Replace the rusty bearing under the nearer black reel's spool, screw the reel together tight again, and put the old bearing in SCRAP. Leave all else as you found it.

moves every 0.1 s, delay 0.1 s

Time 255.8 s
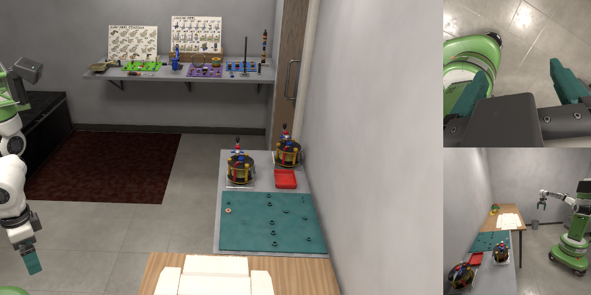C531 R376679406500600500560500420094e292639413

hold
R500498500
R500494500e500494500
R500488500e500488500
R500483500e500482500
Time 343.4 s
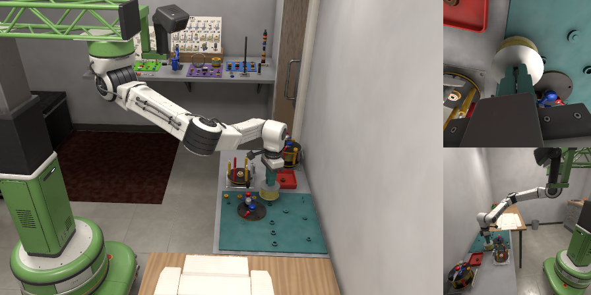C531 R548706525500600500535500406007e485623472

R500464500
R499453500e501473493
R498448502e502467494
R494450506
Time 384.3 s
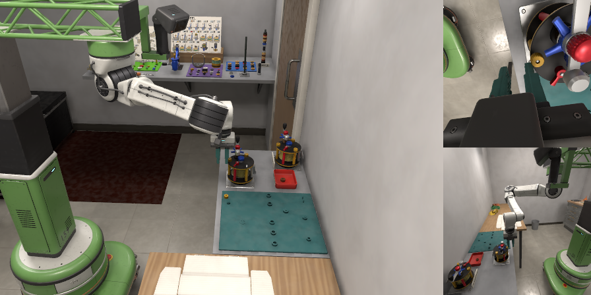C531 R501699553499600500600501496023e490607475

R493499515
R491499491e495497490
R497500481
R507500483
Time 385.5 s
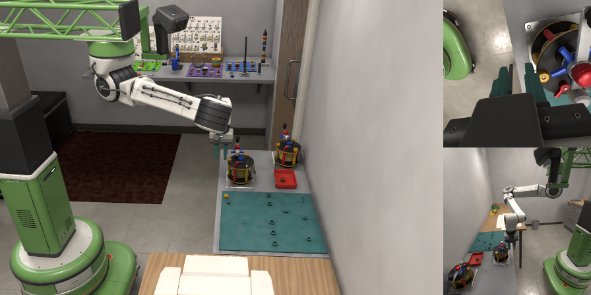C531 R499698559500600500600500496024e493609479

R510500492
R508500508
R507500527
R502500526
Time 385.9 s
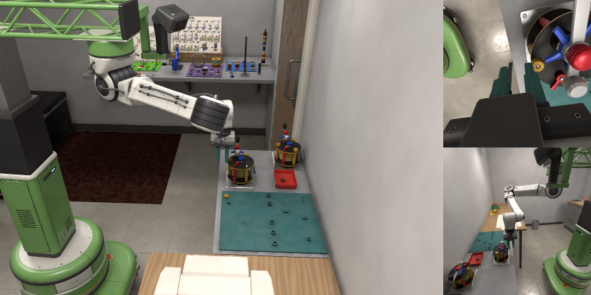C531 R501699556499600500600501496023e491607477

R494500505
R488499484501503499500
R488499480501511500500e487501478
R494500489500525500500e490507484
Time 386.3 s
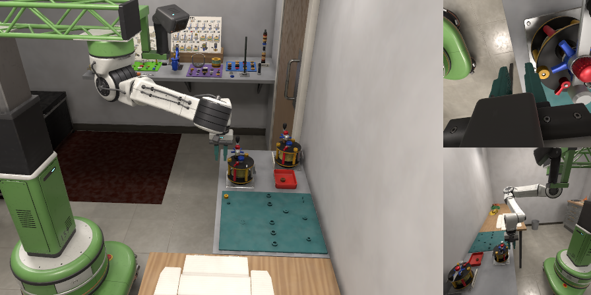C531 R499699558500600500600500494024e492609478

R498500496500541500500e492516491
R505500495500543500500e491518491
R515500489500532500500e491509489
R522500492500522500500
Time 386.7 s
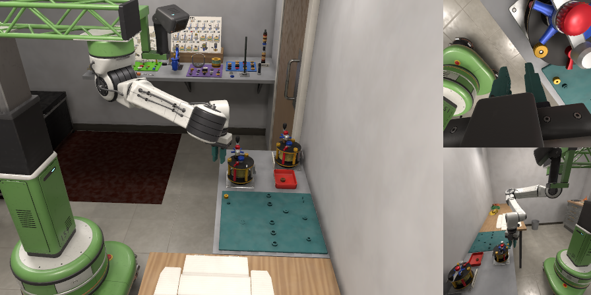C531 R498699554500600500585500448024e488614473

R521501505500517500500
R515502512500512500500
R508501510500506500500
R503500504500503500500
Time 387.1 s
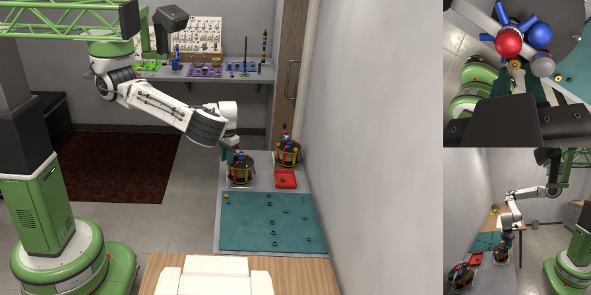C531 R506699554500600500568500427024e488617474

R501500501
hold
hold
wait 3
R499499501
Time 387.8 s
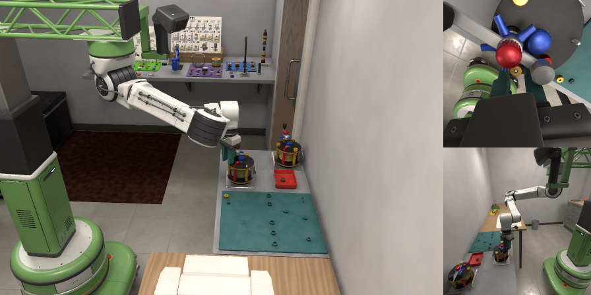C531 R507699555500600500566501425024e488617475

hold
hold
hold
R500500500500500500476
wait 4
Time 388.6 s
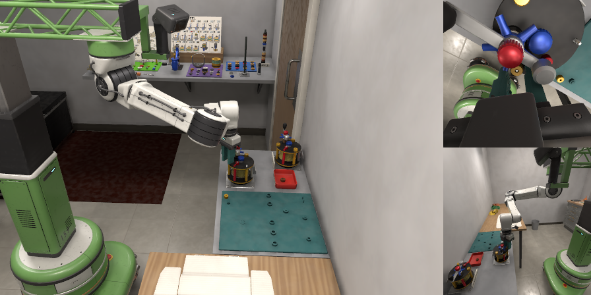C531 R507699556500600500566501425024e489618475

hold
hold
hold
R499500500500504500500
R499500501500511500500
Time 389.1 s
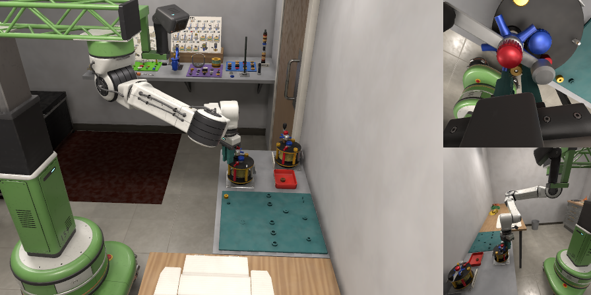C531 R507699556500600500566500425016e489617475

R498500501500518500500
R498500501500520500500
R498500502500521500500e499505500
R498500502500521500500
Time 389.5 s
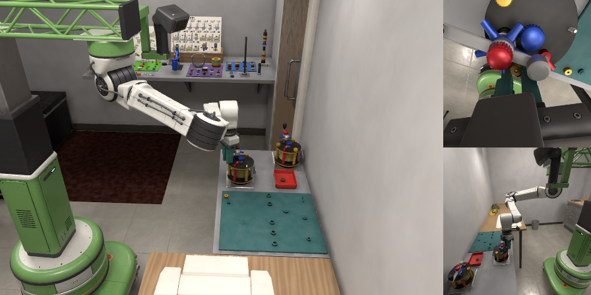C531 R507699556500600500548500412017e488620474

R499500502500521500500
R499500502500521500500
R499500502500521500500
R499500502500520500500
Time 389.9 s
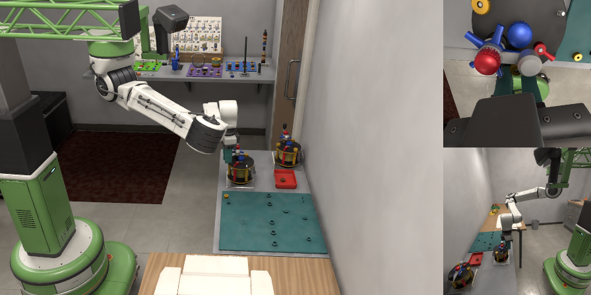C531 R506699557500600500520500402016e487623475

R499500502500515500500
R500500501500508500500
hold
hold
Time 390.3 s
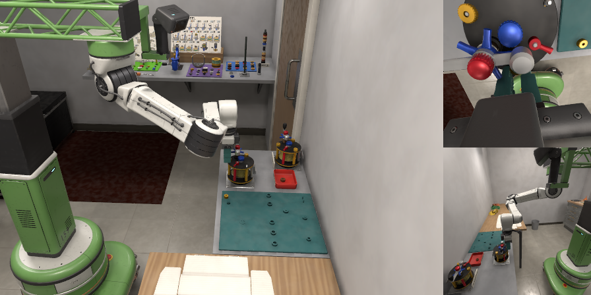C531 R506699557500600499503499400016e486626475

R500500500500500500510
R500500500500500500508
hold
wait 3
R500499500500499500500
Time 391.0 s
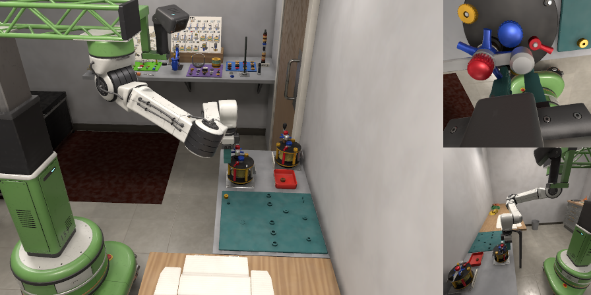C531 R506699557500600499502499400024e486626475

R500499500500492500500
R500499499500485500500
R500500498500481500500e502490498
R500500498500481500500
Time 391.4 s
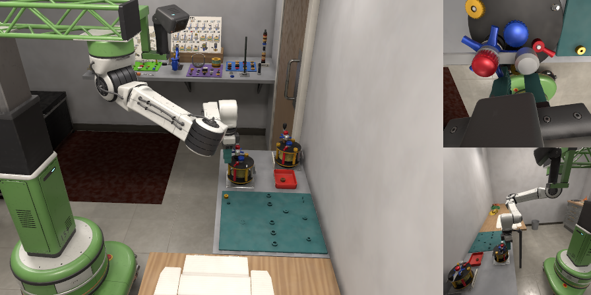C531 R506699557500600500517500401024e487625475

R500500498500481500500
R501500498500481500500
R501500499500481500500
R500500499500481500500e503489500
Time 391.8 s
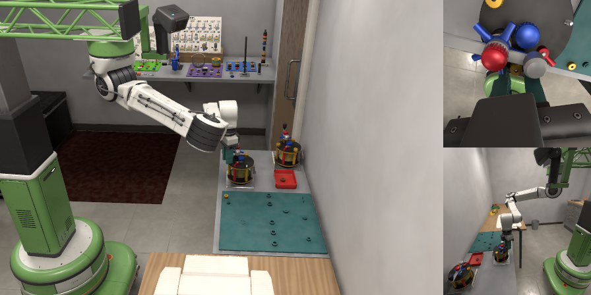C531 R507699556500600500544500410024e487622475

R500499498500481500500
R501499499500482500500
R501499500500488500500
hold
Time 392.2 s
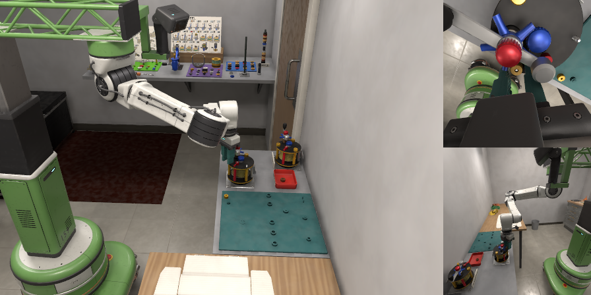C531 R507699556500600500566500425024e488618475

hold
R500500500500501500476
hold
hold
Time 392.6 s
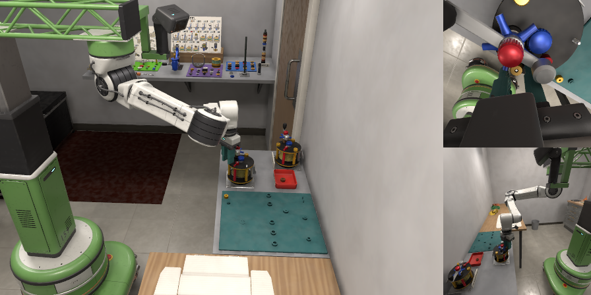C531 R507699556500600500567500425024e489617475

hold
hold
hold
R499500500500501500500
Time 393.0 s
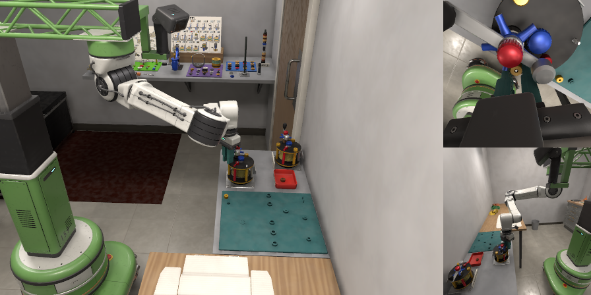C531 R507699555500600500567500425016e489617475

R499500501500508500500
R499500501500516500500
R498500501500520500500
R498500502500521500500e498507499
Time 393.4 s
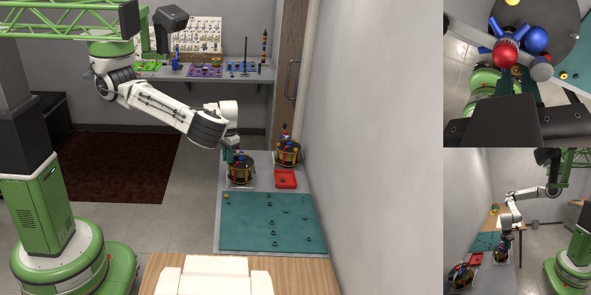C531 R507699556501600500556500417016e488619475

R499500502500521500500
R499500502500520501500
R499500501500514500500
hold
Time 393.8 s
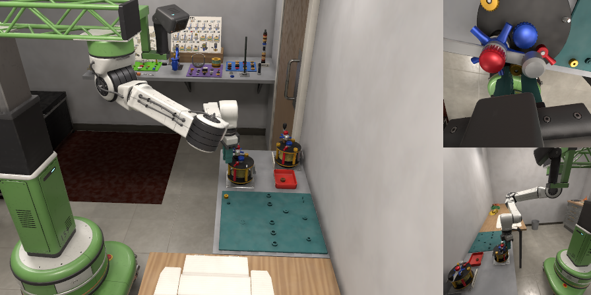C531 R507699556500600500535499406016e488622475

hold
hold
R499500500500501501510
R499500500500501501508
hold
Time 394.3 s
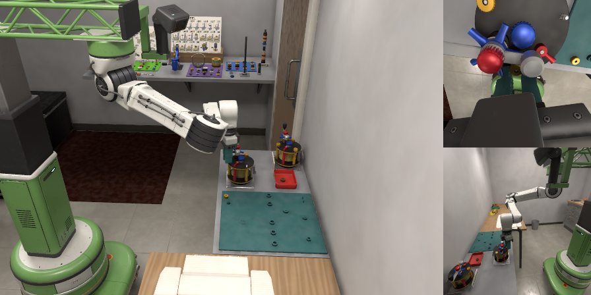C531 R506699556500600500530500405016e487622475

R499500500500501500500
R500499500
hold
R500493500
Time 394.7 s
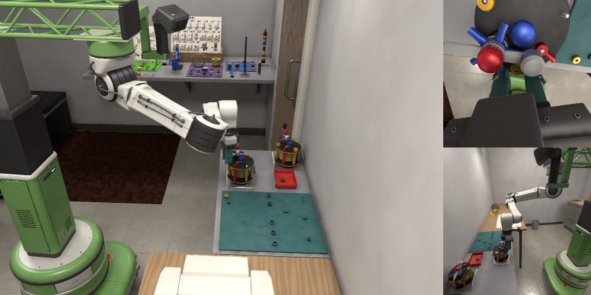C531 R506699556500600500530500404024e487623475

R500483500
R495479489
R486486471e482486470
R486493457500497500500e473486462
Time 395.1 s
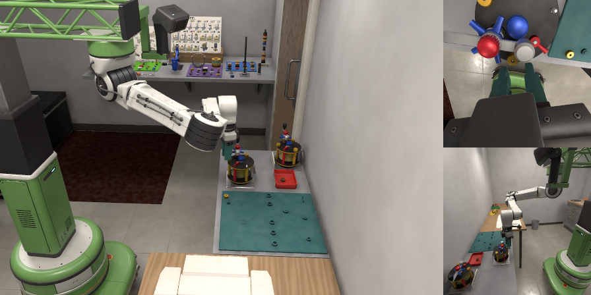C531 R505693553500600500529500404024e487620473

R494497452500490500500e470483462
R503502453500484500500
R507508455500482500500
R506519462500481501500
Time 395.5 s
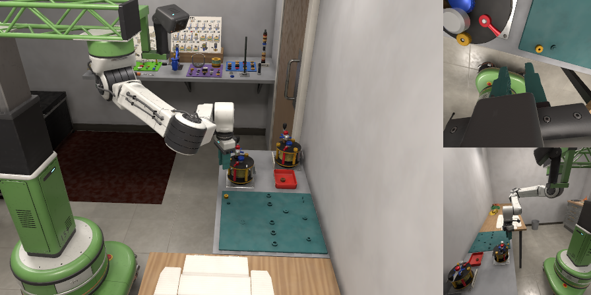C531 R503693534501600500545500410024e475613457

R505531471500481500500
R503539483500482500500
R501540493499484500500e502517505
R500532499499487500500e505512506
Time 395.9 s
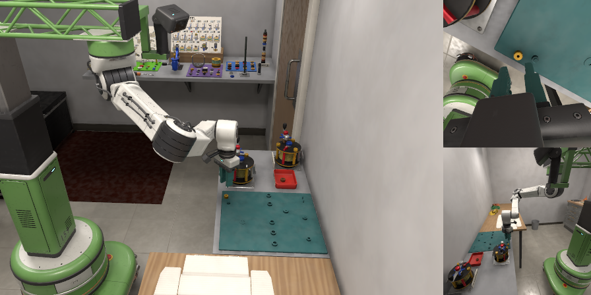C531 R505706523500600500567500425024e468616452

R500520500500492499500
R500509500500496499500
R500503500
hold
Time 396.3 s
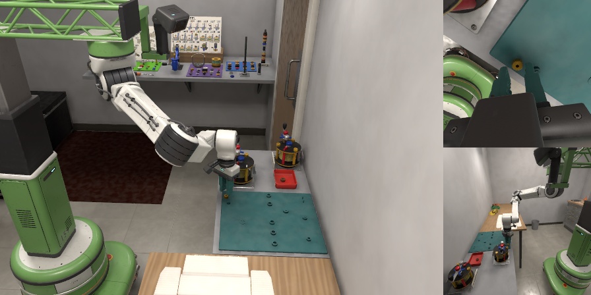C531 R505714523500600500574500433024e469620454

hold
R500509500
R500518500500500501500
R500518500
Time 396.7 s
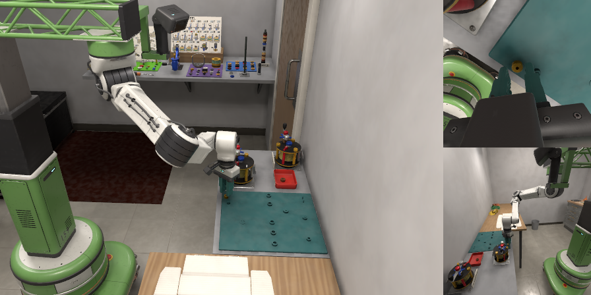C531 R505716523501600500574499433024e469621454

R500511500
R500505500
hold
hold
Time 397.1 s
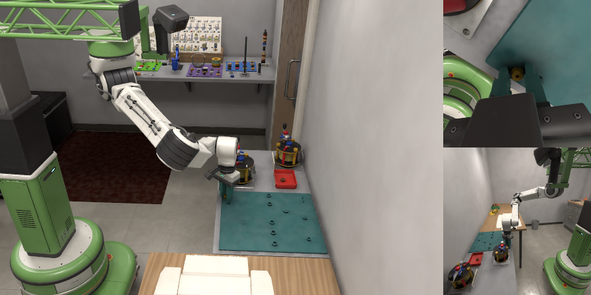C531 R505721523500600500574500433024e469625455

R500499500500500500476
hold
hold
R499500500
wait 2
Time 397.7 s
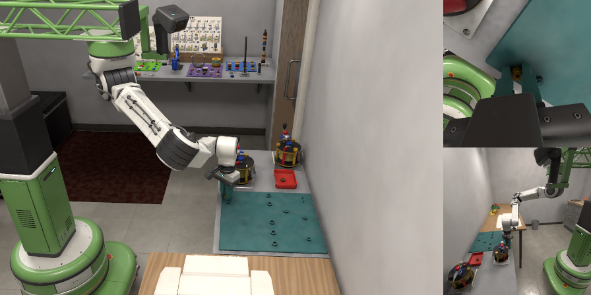C531 R505721523500600500574500433016e469625455

R500496500
R500478500
R501458500e501469492
R501447501e502463493
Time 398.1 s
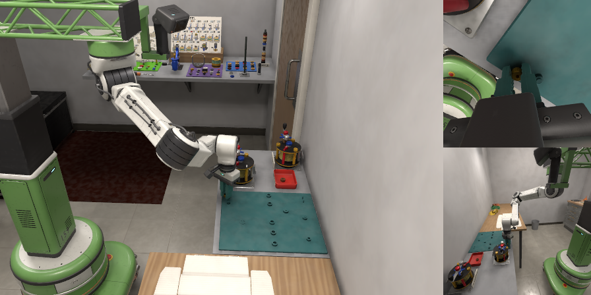C531 R505718523500600500574500433016e469622454

R504447505500500500500e504462496
R513455515e513469506
R522466525e524480519
R530481533e530492527
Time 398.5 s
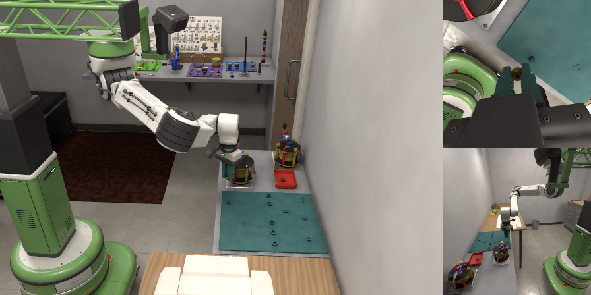C531 R508696526500600500574500433016e471608454

R534494537e533501534
R535505538e532510538
R532510535e527512536
R520509522
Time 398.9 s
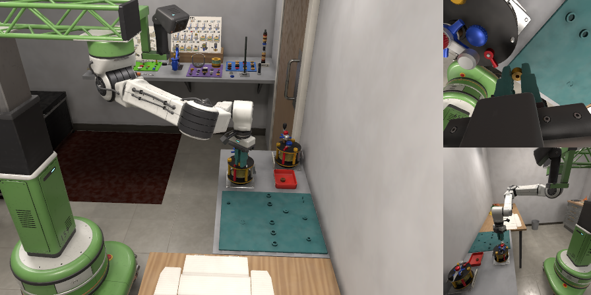C531 R521693540499600500574500433016e485607467

hold
R501499500
hold
hold
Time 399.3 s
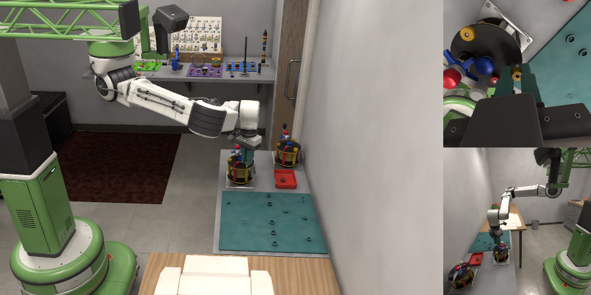C531 R526695546500600500574500433016e489609473

R500504500
R500509500
R500510500
R500508500
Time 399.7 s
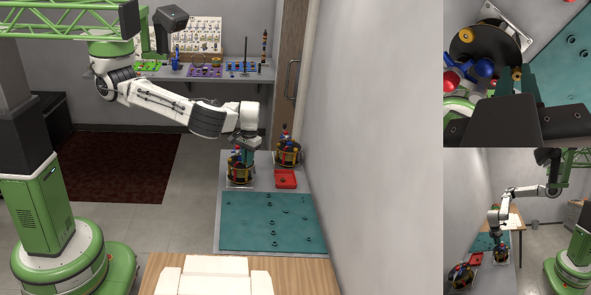C531 R526696546500600500574500433016e489611474

hold
hold
R500501500500500500510
R500501500500500500508
hold
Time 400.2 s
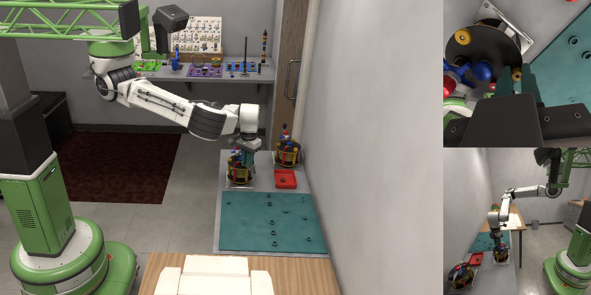C531 R526698546500600500574500433016e489612474

hold
hold
hold
R502499502
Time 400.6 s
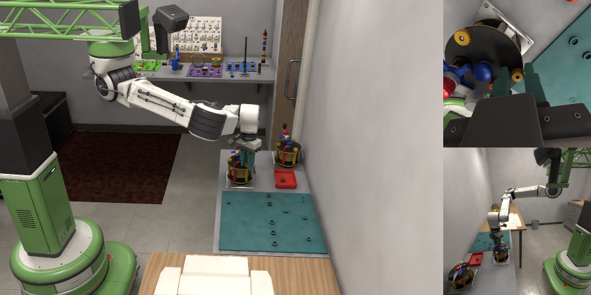C531 R526699546500600500574500433024e489612474

R511499512
R520499519
R526500505e509499515
R526500485e501496501
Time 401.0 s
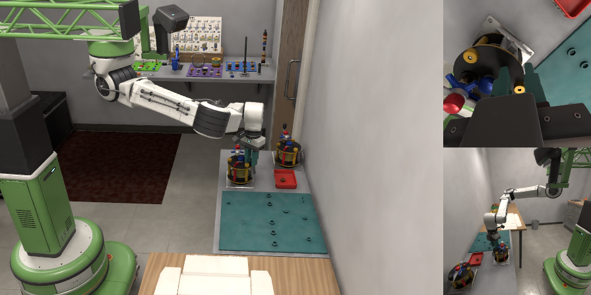C531 R531699550500600500574500433024e492613479

R512499484
R493499492
R476499483
R471499469
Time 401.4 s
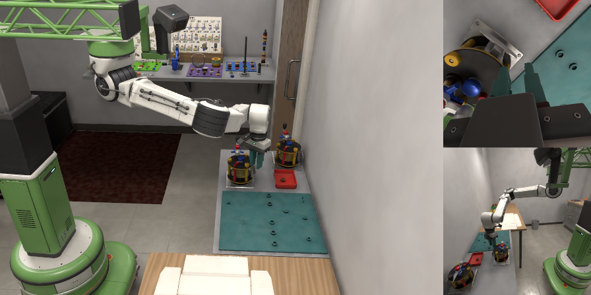C531 R535699546500600500574500433023e491612478

R484500476e487495480
R511500499e504497505
R520500519e515502522
R508500524e512503519
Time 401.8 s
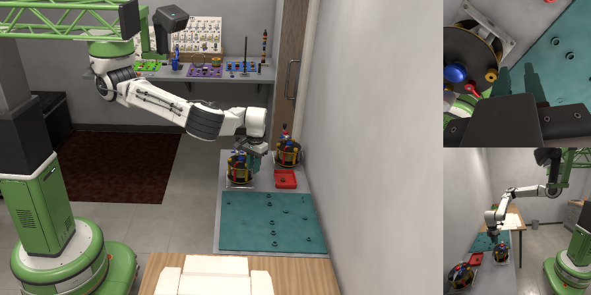C531 R534699540500600500574500433024e487611471

R487499503e498499497
R475499478e483495474
R486500479
R512500498
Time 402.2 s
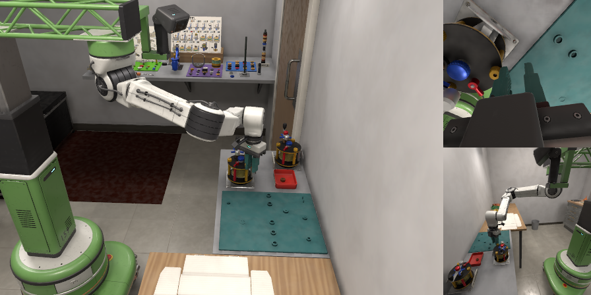C531 R529699538501600500574499433023e487611471

R519500518
R507499524
R487499502e498499497
R476499478e483494474
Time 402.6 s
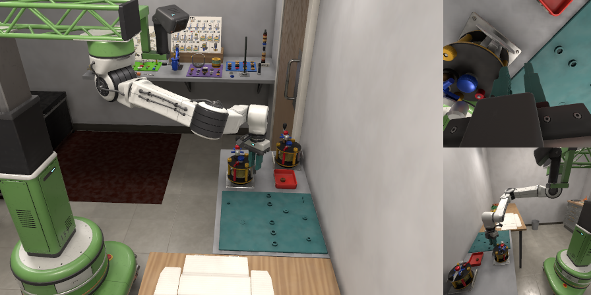C531 R534699544500600500574500433023e490612476

R486500479e488497482
R512499498e503499504
R519500517e513501519
R508500524e512502519
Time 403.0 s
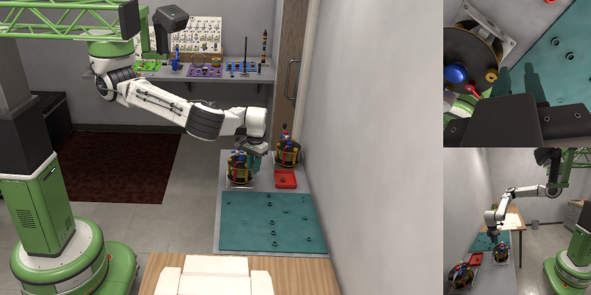C531 R534699540500600500574500433024e488611472

R487499503e497501496
R475499478e482497473
R485500479e487496480
R512499498e503499504
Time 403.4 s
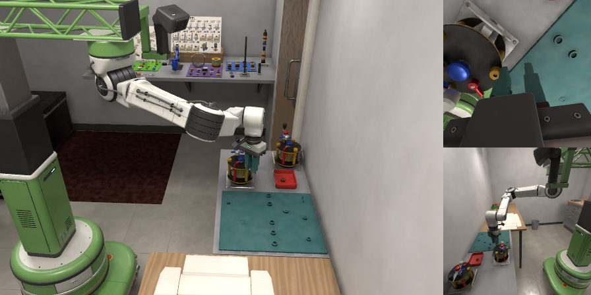C531 R529699538501600500574499433023e487611471

R519499517e512501518
R507500523e512502519
R487500502e498500497
R475500478e482497473
